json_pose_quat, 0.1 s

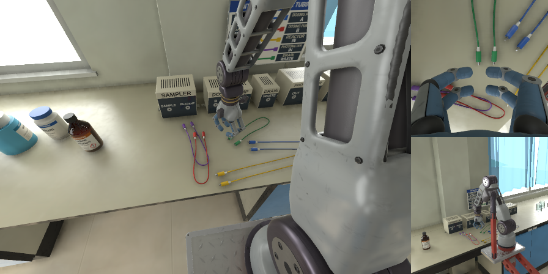R 731 19 67, -2 -5 -100, -86 -50 4, 20, tips 18 -18 130, 18 18 130, -18 18 130, -18 -18 130. Base. Head -9 49. Camera 304 178 538, 65 -10 -75, -15 -99 0
{"arm": {"position": [0.731, 0.019, 0.067], "rotation": [0.029, 0.866, -0.499, 0.005], "gripper": 0.020, "thumb": [0.018, -0.018, 0.130], "index": [0.018, 0.018, 0.130], "middle": [-0.018, 0.018, 0.130], "ring": [-0.018, -0.018, 0.130]}, "base": [0.000, 0.000, 0.000], "head": [-0.151, 0.850]}

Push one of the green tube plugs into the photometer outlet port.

{"arm": {"position": [0.742, 0.000, 0.051], "rotation": [0.051, 0.863, -0.502, -0.005], "gripper": 0.018, "thumb": [0.018, -0.017, 0.129], "index": [0.018, 0.014, 0.129], "middle": [-0.018, 0.014, 0.129], "ring": [-0.018, -0.015, 0.129]}}
